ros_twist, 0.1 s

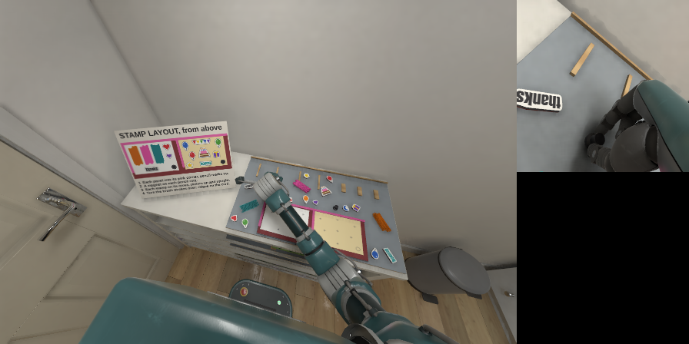R 507 72 31, -1 0 -100, 100 0 -1, 2, tips 15 35 124, 16 59 125, 6 44 70, -9 40 62, -21 39 55. Base. Head 14 54. Camera 124 16 696, 57 14 -81, 24 -97 0

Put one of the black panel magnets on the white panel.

twist: {linear: {x: 0.007, y: 0.002, z: 0.057}, angular: {x: 0.00, y: 0.00, z: 0.00}}
gripper: {position: 0.000}
thumb: {thumb_x: 0.000, thumb_y: 0.000, thumb_z: 0.000}
index: {index_x: 0.000, index_y: 0.000, index_z: 0.000}
middle: {middle_x: 0.000, middle_y: 0.001, middle_z: -0.017}
ring: {ring_x: 0.001, ring_y: -0.002, ring_z: -0.017}
little: {little_x: -0.007, little_y: -0.010, little_z: -0.008}
cmd_vel: {linear: {x: 0.000, y: 0.000}, angular: {z: 0.00}}
head: {pan: 0.00, tilt: 0.00}
